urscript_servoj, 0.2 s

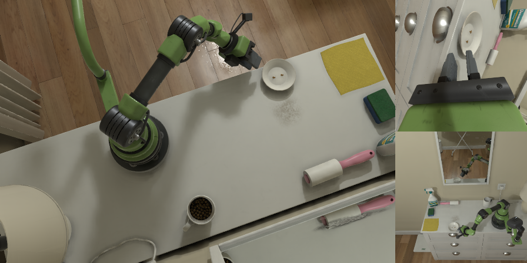R joints -35 74 78 -98 60 38, 411 124 51, 61 -51 -60, 46 -39 80, 22. Camera 115 -209 1041, 6 18 -98, 95 -33 0
servoj([-0.6180, 1.2899, 1.3606, -1.7131, 1.0452, 0.6662])
rq_move(196)

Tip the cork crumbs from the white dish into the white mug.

servoj([-0.5831, 1.3571, 1.2745, -1.7217, 1.0277, 0.6454])
